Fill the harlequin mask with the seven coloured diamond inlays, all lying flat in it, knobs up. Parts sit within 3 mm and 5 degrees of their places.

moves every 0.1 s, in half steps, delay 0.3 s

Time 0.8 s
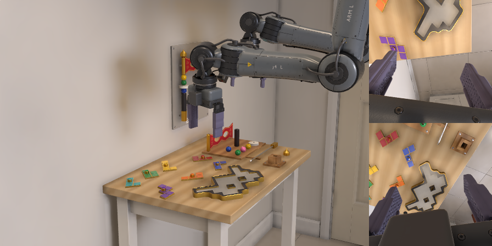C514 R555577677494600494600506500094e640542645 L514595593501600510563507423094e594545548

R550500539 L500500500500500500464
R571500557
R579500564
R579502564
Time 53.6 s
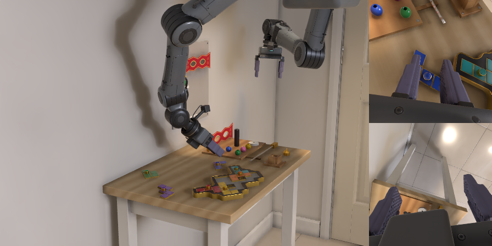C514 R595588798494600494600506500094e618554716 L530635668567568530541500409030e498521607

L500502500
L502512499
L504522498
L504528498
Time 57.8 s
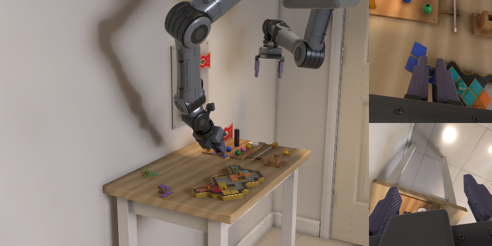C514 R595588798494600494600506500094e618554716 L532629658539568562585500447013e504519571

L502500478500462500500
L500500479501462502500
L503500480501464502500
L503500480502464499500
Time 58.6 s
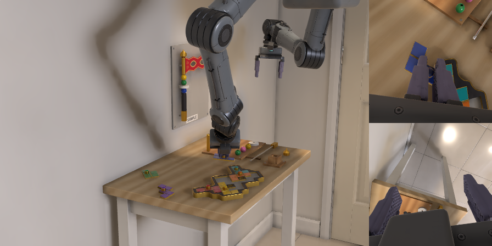C514 R595588798494600494600506500094e618554716 L533629649499568573600500502013e517522556

L502500478501462502500
L505500479500462500500
L502500478500462500500e530522500
L502500478500464500500
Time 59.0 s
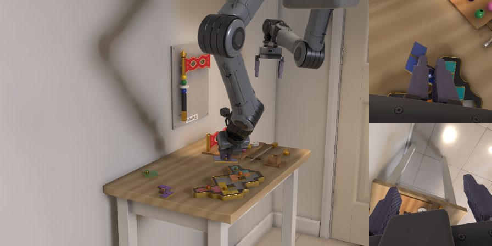C514 R595588798494600494600506500094e618554716 L533629644478568570595500530013e524526552

L501500477500464500500
L503500476500462500500
L503500476500462500500
L502500478501462502500
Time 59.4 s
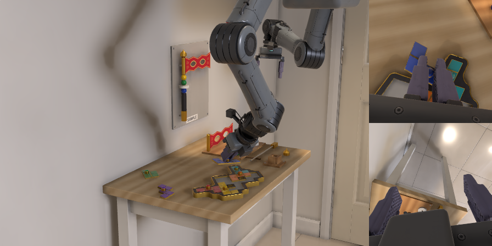C514 R595588798494600494600506500094e618554716 L534629640459568561583500556013e531530552

L502500478499462503500
L504500478498464501500
L505500475500464500500
L503500476500462500500
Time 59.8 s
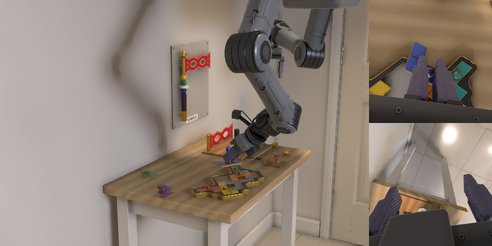C514 R595588798494600494600506500094e618554716 L534629634443568547563500577013e541536554

L504500478500462500500e562524510
L504500478500462500500e574520503
L505500475500462500500e582516504
L503500476500464500500e583512510
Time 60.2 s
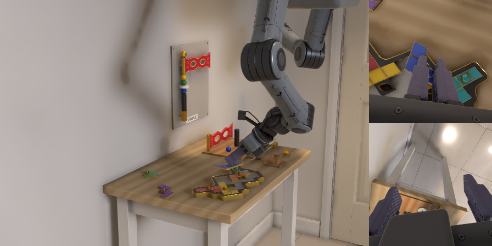C514 R595588798494600494600506500094e618554716 L535629629433568529539500592013e552541556

L503500476500464500500e581510516
L505500475500464500500e581510520
L506500477500464500500e580508527
L506500477498462501500e581506534
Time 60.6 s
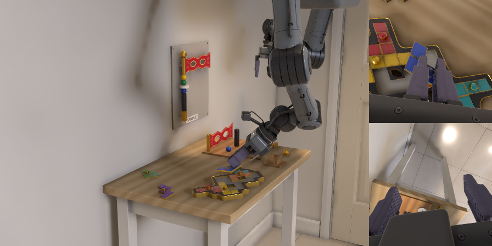C514 R595588798494600494600506500094e618554716 L536629624427568509512499599013e570544558

L506500477498462501500e578504540
L506502477500464500500e573502543
L506506477500464500500e568500547
L507510478501466502500e559500550
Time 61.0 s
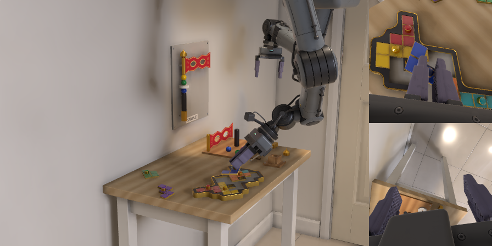C514 R595588798494600494600506500094e618555716 L537629618428568487483500599013e587545565

L506512481500472500500e545500546
L502512487500480500500e529502537
L501514493500488500500e518502529
L501520497e516500526
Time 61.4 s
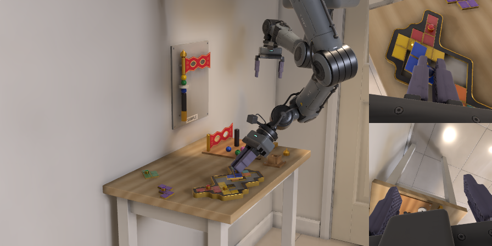C514 R595588798494600494600506500094e618554716 L539632613433568470459500591013e600545575

L499526498500498500500e518500525
L500520500e515500519
L501512502e511498512
Le506498506
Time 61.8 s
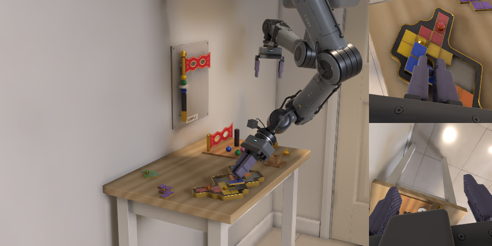C514 R595588798494600494600506500094e618555716 L539636612435568466454500589013e604545581

hold
hold
L500500500
L501502497
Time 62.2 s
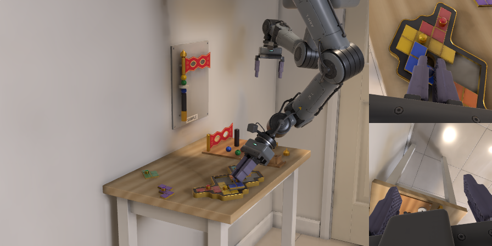C514 R595588798494600494600506500094e618555716 L539638612435568466454500589013e605545583

L501506497
L500508500
L500508500
L500508500
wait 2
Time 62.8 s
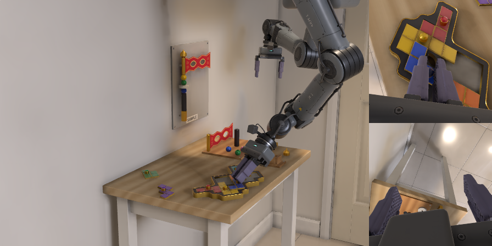C514 R595588798494600494600506500094e618555716 L539639612435568466454500589013e605545583

L500502500500500500511
hold
hold
hold
hold
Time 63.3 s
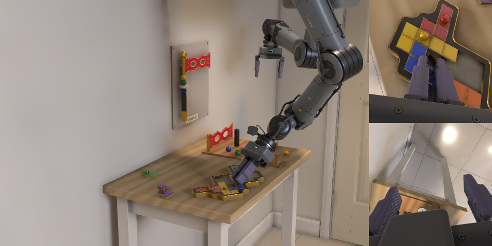C514 R595588798494600494600506500094e618555716 L539640612435568466453500589013e605546584

hold
L500496500
L500486500
L498476501500502500506
L486468499500506500500
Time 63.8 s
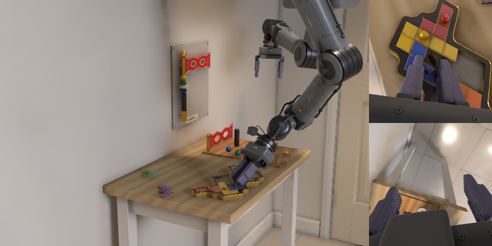C514 R595588798494600494600506500094e618555716 L539640612435568466453500589024e605546584

L467464497500512500500
L435466496499522503500
L409472494499530503500
L395480495500534500500
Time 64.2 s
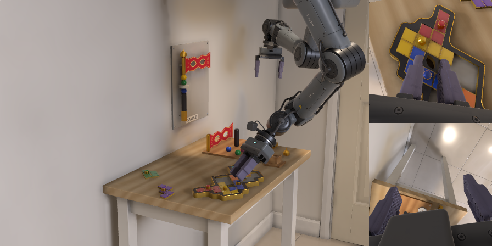C514 R595588798494600494600506500094e618555716 L537634612434568468456500590029e605544578

L395488495500534500500
L397494494501536502500
L397500494501536502500
L397504494500534500500
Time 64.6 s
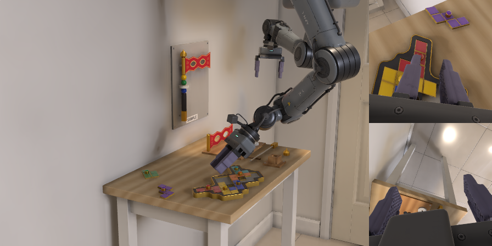C514 R595588798494600494600506500094e618555716 L517629611428567484478500598030e592543563

L401510496500534500500
L417514497500530500500
L435518496500524500500
L458522497502516499500
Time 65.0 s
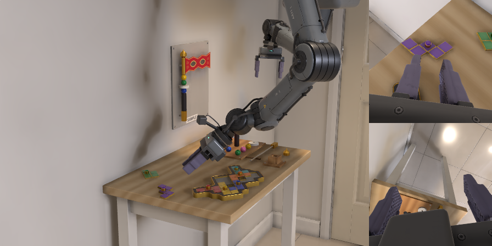C514 R595588798494600494600506500094e618555716 L494629609426567503504500600030e574540551

L474522498502508499500
L488516499500504500500
hold
hold
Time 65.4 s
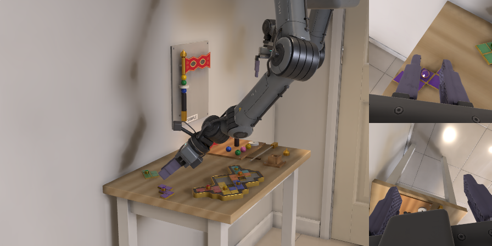C514 R594588798494600494600506500094e618555716 L481633608427567515520500598030e564539550

hold
L502512499
L502524499
L503528501
